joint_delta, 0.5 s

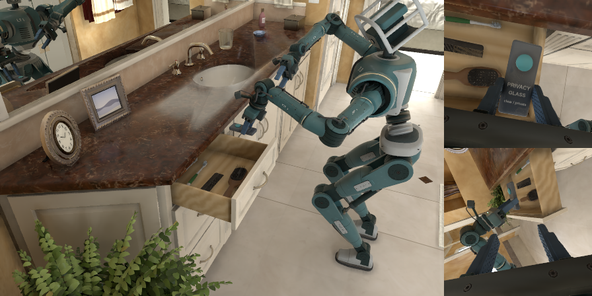R joints 119 8 -109 93 -41 15 -112, 435 207 299, 12 87 -47, -7 -47 -88, 62. L joints 63 76 -46 96 83 -89 11, 482 458 186, 33 -5 -94, -9 -100 2, 45. Torso joints 249. Camera 14 1683 925, 36 -76 -54, -90 -43 0

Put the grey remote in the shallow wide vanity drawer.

R501504500503501504502548 L439443469393436599494490
